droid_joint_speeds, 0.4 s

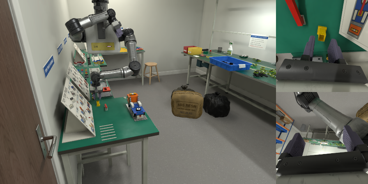R joints 103 -10 -64 122 89 -92 32, 207 166 532, 16 43 -89, -95 -16 -25, 94. L joints 50 12 -79 87 51 -89 -107, 453 -23 77, 1 0 -100, 1 -100 0, 34. Torso joints 452. Base. Camera 1739 260 674, -92 3 -40, 4 100 -1

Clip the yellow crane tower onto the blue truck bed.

[0.00, 0.00, 0.00, 0.00, 0.00, 0.00, 0.00, 0.00, -0.08, -0.04, -0.05, -0.20, -0.06, 0.15, -0.06, 0.64, 0.000, 0.000, 0.000, 0.000]
